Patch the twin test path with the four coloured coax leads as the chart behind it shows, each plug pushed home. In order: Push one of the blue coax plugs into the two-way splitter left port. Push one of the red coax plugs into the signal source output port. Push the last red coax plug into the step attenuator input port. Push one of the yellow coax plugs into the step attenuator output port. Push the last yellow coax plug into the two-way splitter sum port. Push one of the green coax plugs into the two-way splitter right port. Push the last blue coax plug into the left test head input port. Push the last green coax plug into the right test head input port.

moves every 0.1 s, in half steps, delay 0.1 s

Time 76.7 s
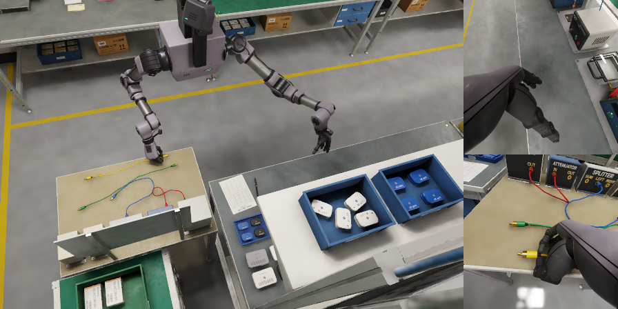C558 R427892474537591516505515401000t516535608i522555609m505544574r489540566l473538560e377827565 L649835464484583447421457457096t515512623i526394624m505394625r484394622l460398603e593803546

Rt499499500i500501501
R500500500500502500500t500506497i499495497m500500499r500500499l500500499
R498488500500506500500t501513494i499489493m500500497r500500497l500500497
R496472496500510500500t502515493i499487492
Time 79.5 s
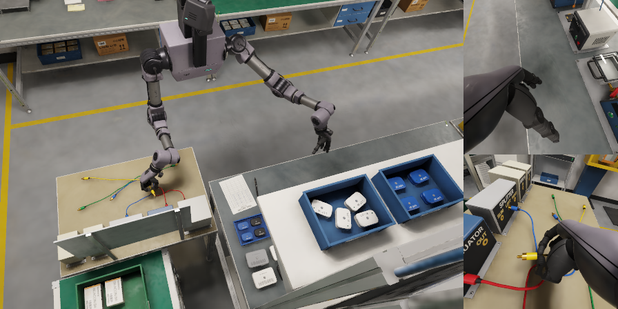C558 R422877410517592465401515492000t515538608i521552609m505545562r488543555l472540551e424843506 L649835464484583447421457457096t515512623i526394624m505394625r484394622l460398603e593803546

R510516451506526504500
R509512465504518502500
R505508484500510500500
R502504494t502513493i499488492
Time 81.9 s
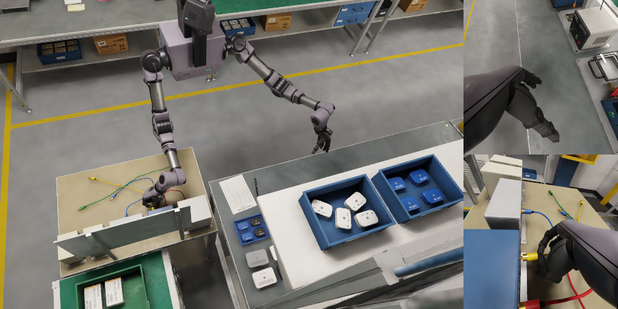C558 R426881391508592463402514513000t514539608i521552610m505545562r488543555l472540551e434832485 L649836464484583447421457457096t515512623i526394624m505394625r484394622l460398603e593803546

R511490481i499484489
R509490481
R509492481
R507496487
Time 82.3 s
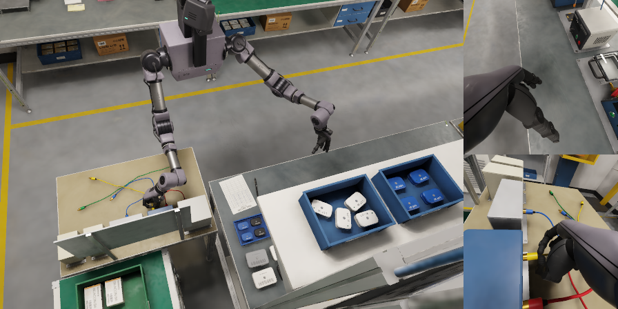C558 R426881391508593463402514513000t515539608i521553609m505545562r488543555l472540551e434831485 L649836465484583447421457457096t515512623i526394624m505394625r484394622l460398603e593803546

R504498494
R502500498498498498500
R500502500
hold
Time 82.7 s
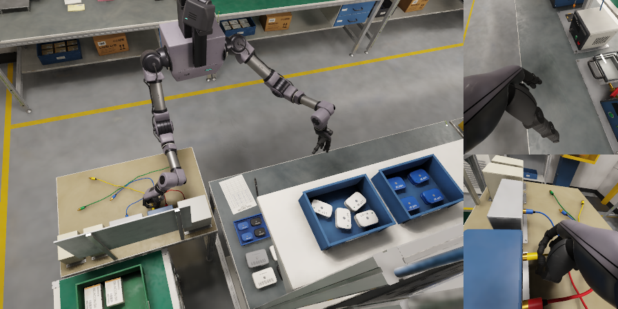C558 R426881391509592462402515513000t515539608i521552609m505545562r488543555l472540551e434832487 L649836464484583447421457457096t515512623i526394624m505394625r484394622l460398603e593803546

hold
Rt503514492i499486491
R500500500t502508495i499492494m500499503r500499502l500499502
Rt501496500i500505499m500498507r500499505l500499504
Rt501487500i501514500m500500508r500497507l501498508
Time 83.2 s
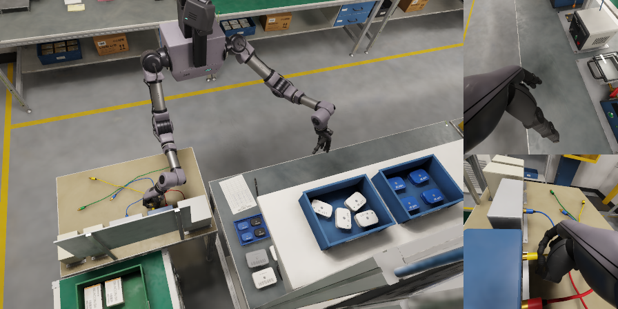C558 R426881391509592462402515512000t514538608i521553609m505544564r488543557l472539552e433833487 L649835464484583447421457457096t515512623i526394624m505394625r484394622l460398603e593803546

Rt501485502i502516501m500501507r500499506
Rt500489501i501511501m500500505r500499505
Rt500496499i500504500r500499504
Rt500500499r500499502
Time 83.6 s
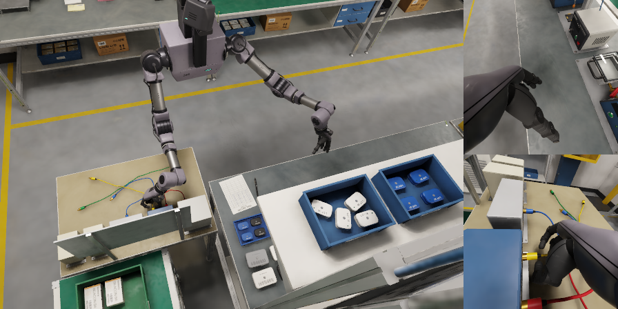C558 R426881391509592462402515512017t515524609i523569610m505544573r489541565l473538559e433833487 L649835464484583447421457457096t515512623i526394624m505394625r484394622l460398603e593803546

Ri500499500
R500500502
R498500504
hold
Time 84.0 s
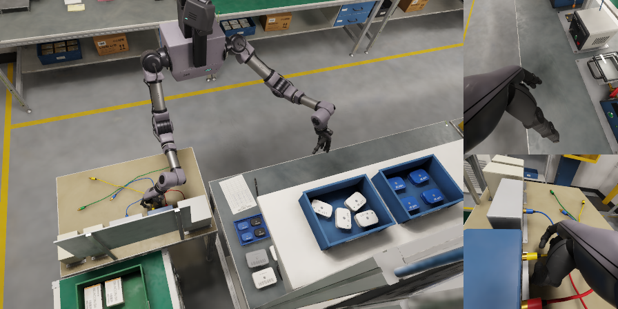C558 R426881391509592462402515512016t515524608i523568610m505543574r489540566l473538559e433833487 L649835464484583447421457457096t515512623i526394624m505394625r484394622l460398603e593803546

R498498504
R498482506500502500500
R497466510500506500500
R489452515500512500500
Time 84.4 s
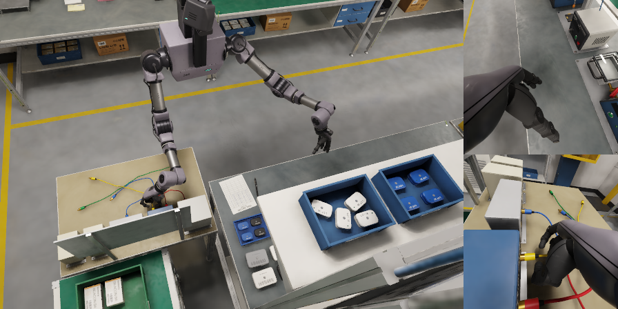C558 R426879392509592462402515513016t515524608i523568610m505543574r489540566l473538559e433833488 L649835464484583447421457457096t515512623i526394624m505394625r484394622l460398603e593803546

R476448522500518500500
R452458528500526500500
R432474532502534500500
R422488532502536500500
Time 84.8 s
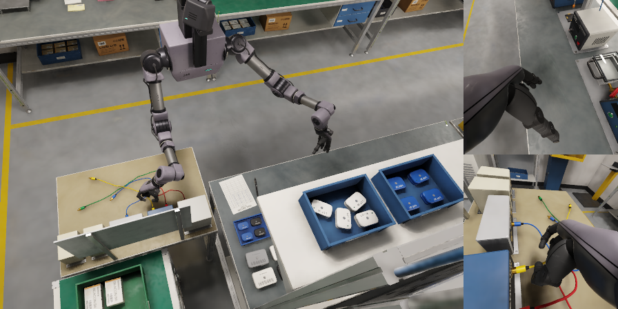C558 R418870397503592460405515528016t515524608i523568610m505543574r489540566l473538559e427834489 L649835464484583447421457457096t515512623i526394624m505394625r484394622l460398603e593803546

R417496535500538500500
R413506535500538500500
R407516538502538500500
R405526538502536500500
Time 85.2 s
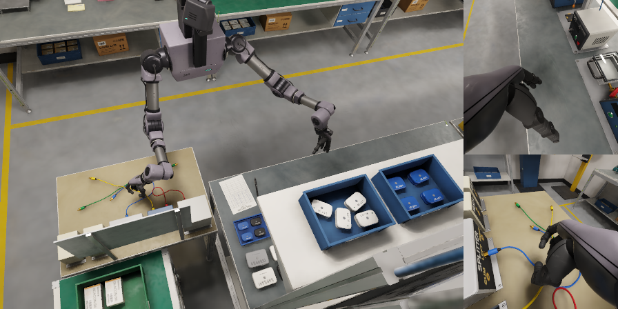C558 R400869405493592461417516553016t515524608i523568610m505543574r489540566l473538559e414835490 L649835464484583447421457457096t515512623i526394624m505394625r484394622l460398603e593803546

R409532537502532500500
R411532537502530500500
R415526537500530500500
R419520537500530500500
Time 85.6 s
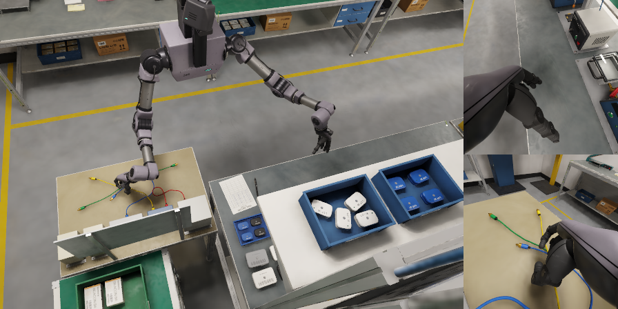C558 R381876413484592465431515571016t515524608i523568610m505543574r489540566l473538559e400834493 L649835464484583447421457457096t515512623i526394624m505394625r484394622l460398603e593803546

R423516536500528502500
R436512529502522502500
R456506522502516502500
R477502512
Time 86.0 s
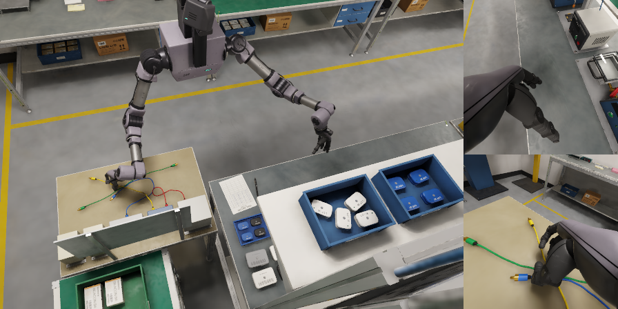C558 R365879420477592468445515582016t515524608i523568610m505543574r489540566l473538559e390831495 L649836464484583447421457457096t515512623i526394624m505394625r484394622l460398603e593803546

R492500505500504500500
hold
R502500498
hold
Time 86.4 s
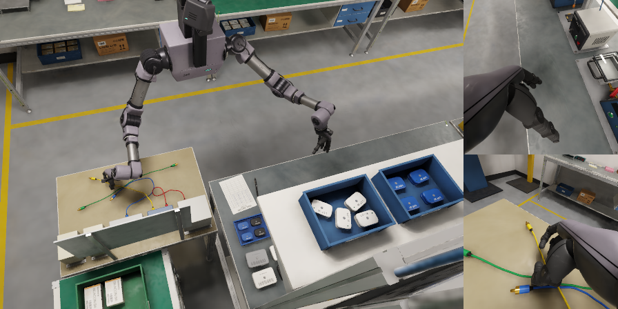C558 R363879421476592469448514584016t515524608i523568610m505543574r489540566l473538559e389831495 L649835464484583447421457457096t515512623i526394624m505394625r484394622l460398603e593803546

B500500499
B500500489
B500500472
B500500457
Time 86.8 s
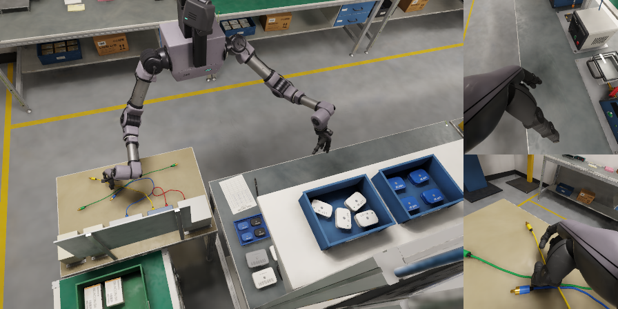C558 R361879423475592470450514585016t515524608i523568610m505543574r489540566l473538559e387831497 L647835460483583447420457458096t515512623i526394624m505394625r484394622l460398603e593803542

B500500452
B500500461
B500500480
hold
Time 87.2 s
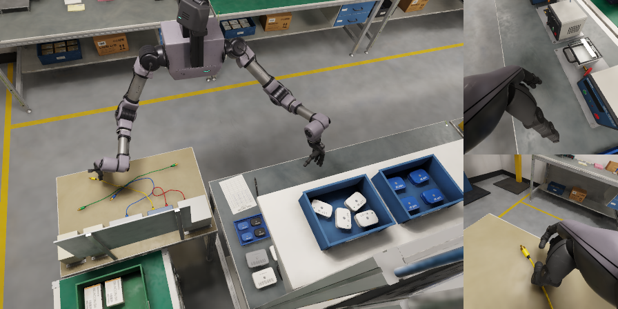C558 R344879437472592473460515591016t515524608i523568610m505543574r489540566l473538559e380831507 L633836439477583450415457468096t515512623i526394624m505394625r484394622l460398603e589803528

hold
hold
hold
hold
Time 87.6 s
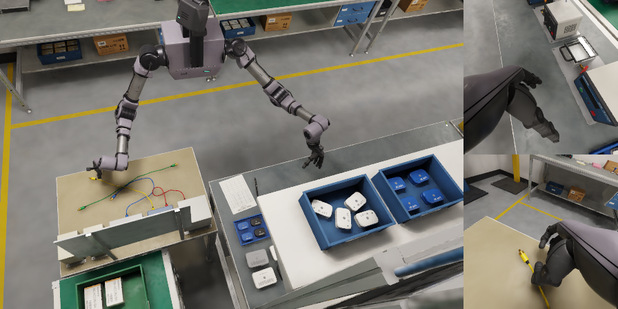C558 R345879437472592473460514591016t515524608i523568610m505543574r489540566l473538559e380831506 L633835439477583450415457468096t515512623i526394624m505394625r484394622l460398603e590803529

hold
R498512496502506498500
R496524494506510496500
R493534489507514491500
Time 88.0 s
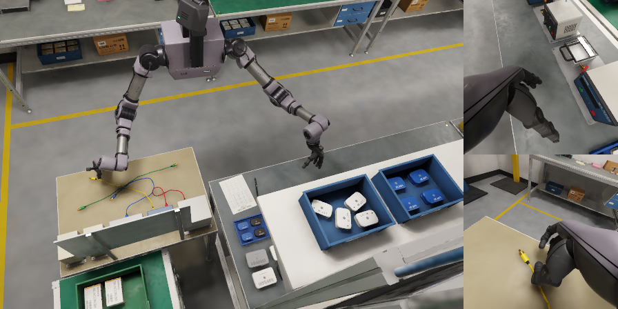C558 R344881437472593475463514592016t515524608i523568610m505543574r489540566l473538559e382830504 L633836439477583450415457468096t515512623i526394624m505394625r484394622l460398603e590803529

R491540487507516491500
R489538489504514494500
R491532491502508496500
R491526493
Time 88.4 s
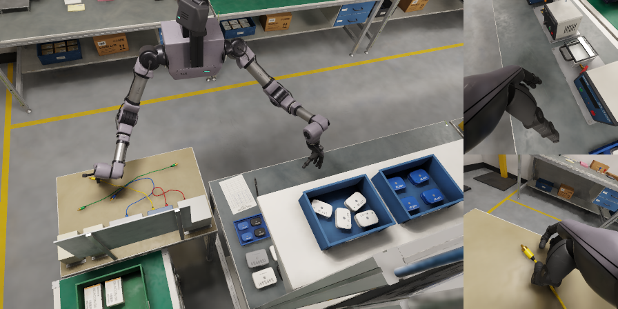C558 R342889434475595481473512596016t515524608i523568610m505543574r489540566l473538559e386827494 L633835439477583449415457468096t515512623i526394624m505394625r484394622l460398603e590803529

R492522495
hold
R498504498
hold
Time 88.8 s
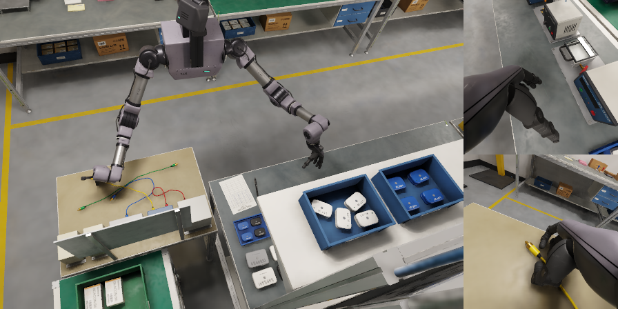C558 R341892434475595482474511596016t515524608i523567609m505543574r489540566l473538559e388825491 L633835439477583450415457468096t515512623i526394624m505394625r484394622l460398603e590803529

Ri500501501
Rt500501500i500499501
Rt500504500i500496501
R500502500500500500500t500505500
Ri500495500
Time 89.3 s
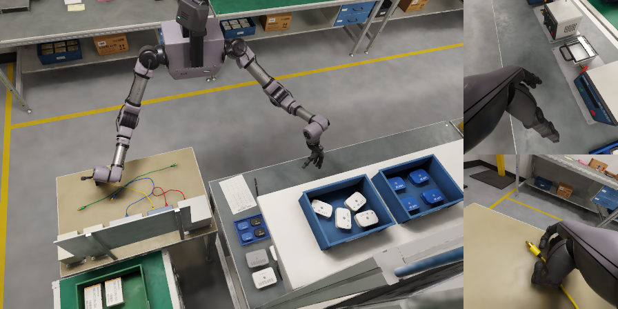C558 R341892434475595482474511596013t515527609i523565609m505543574r489540566l473538559e388825491 L633836439477583450415457468096t515512623i526394624m505394625r484394622l460398603e590803529

Ri500495500
Rt500502500i500495500
Rt500502500i500496501
Rt500503500i500496501
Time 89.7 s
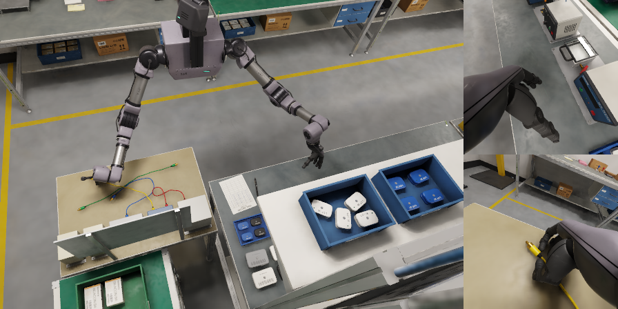C558 R341892433475595482474511596006t516530609i522559609m505543574r489540566l473538559e388825491 L633836439477583450415457468096t515512623i526394624m505394625r484394622l460398603e590803529

Rt500504500i500495500
Rt500504500i500495500
Rt500500499i500499500
Rt501506497i500494497m500500499r500500499l500500499
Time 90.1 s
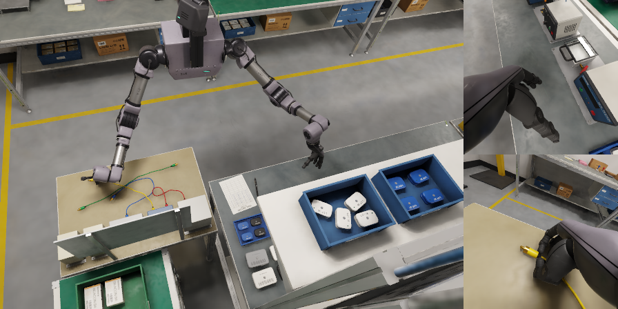C558 R341892433475595482474511596000t516534609i521554610m505543574r489540566l473538559e388825491 L633835439477583450415457468096t515512623i526394624m505394625r484394622l460398603e590803529

Rt502513494i499489493m500500497r500500497l500500497
Rt502517492i499485490
Rt501511495i499490494m500500497r500500497l500500498
Rm500500497r500500497l500500498
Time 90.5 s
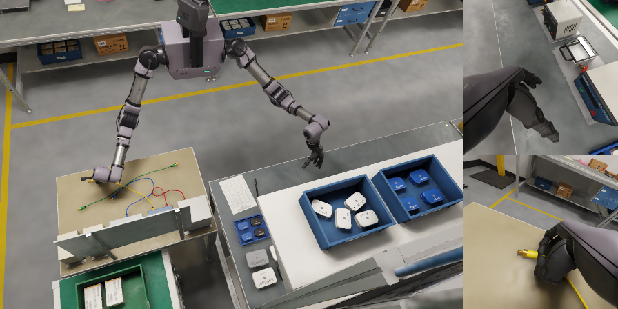C558 R341893433475595482474511596000t516537607i521551608m505543571r489540563l473538556e388825491 L633835439477583450415457468096t515512623i526394624m505394625r484394622l460398603e590803529

Rm500500497r500500497l500500498
R500500500m500500497r500500497l500500498
hold
Rt501511495m500500497r500501497l500501498
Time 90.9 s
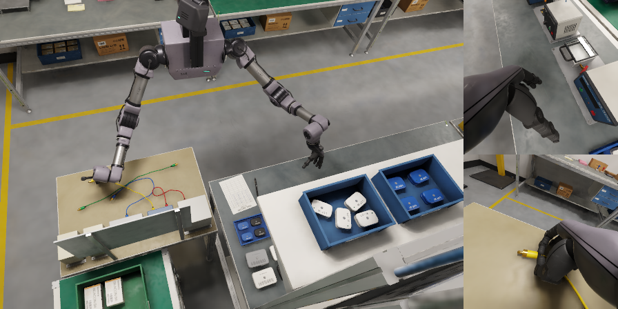C558 R341892433475595482474511596000t516537607i521551609m505544567r489540559l473538554e388825491 L633835439477583450415457468096t515512623i526394624m505394625r484394622l460398603e590803529

hold
hold
Rm500501498r500501499l500501499
hold
hold
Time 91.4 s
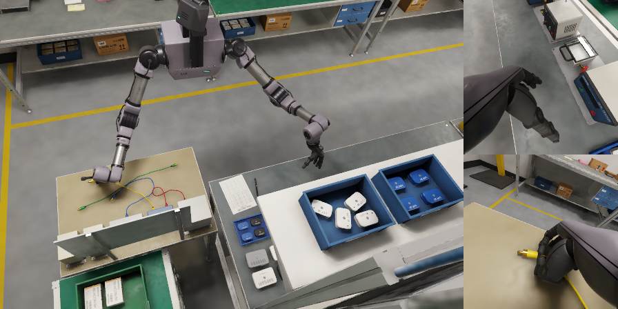C558 R341892433475595482474511596000t516537608i521552609m505544563r488542556l472539552e388825491 L633835439477583450415457468096t515512623i526394624m505394625r484394622l460398603e590803529

R500496500
R500490500
R498486500
R498484500
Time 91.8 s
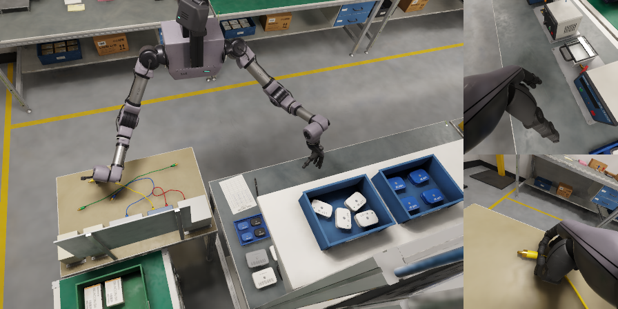C558 R341891433475595482473511596000t516537608i521552609m505545563r488542556l472540552e387826492 L633835439477583450415457468096t515512623i526394624m505394625r484394622l460398603e590803529

R500490500
hold
Rr500501499l500501499
hold
R500498500
R502486502500494500500
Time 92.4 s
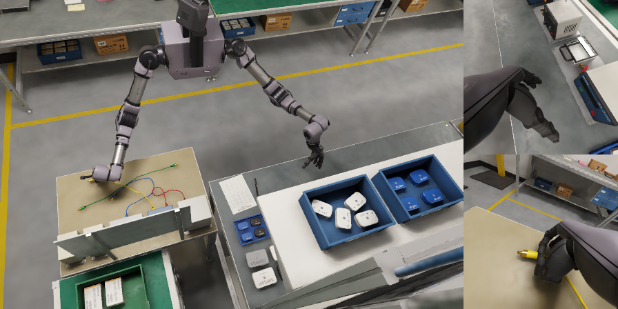C558 R341889433475595482474511596000t516537608i521552609m505545563r488543555l472540551e387826492 L633835439477583450415457468096t515512623i526394624m505394625r484394622l460398603e590803529

R504474502500490500500
R514468497498482502500
R527466488496476504500t501512494i499489493
R543468480495470506500t502513494i499488493
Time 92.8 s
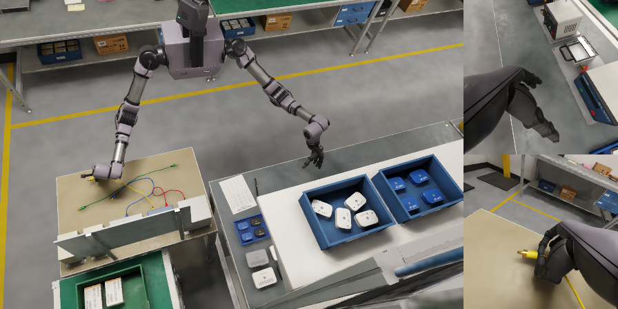C558 R343884433476595478464512593000t516537608i521552609m505545563r488543555l472540551e385828498 L633836439477583450415457468096t515512623i526394624m505394625r484394622l460398603e590803529

R552468474493466507500t502514493i499487491
R556470471491466507500t502516492i499485490
R556472471489466507500
R558476469489464507500
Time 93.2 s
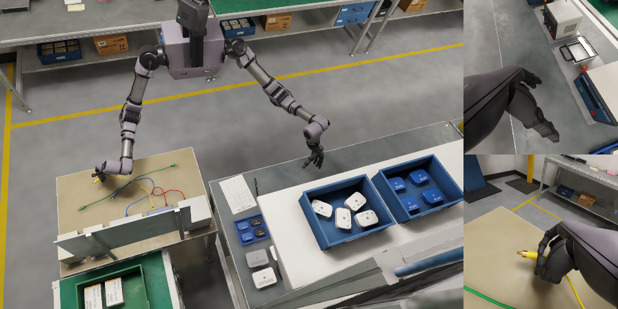C558 R354877427478592467443515580000t516537608i521551609m505545563r488543555l472540551e390833503 L633835439477583450415457468096t515512623i526394624m505394625r484394622l460398603e590803529

R558480469490464505500t502516491
R560482467494464502500i499485489
R561486465496464502500
R563492463498462500500
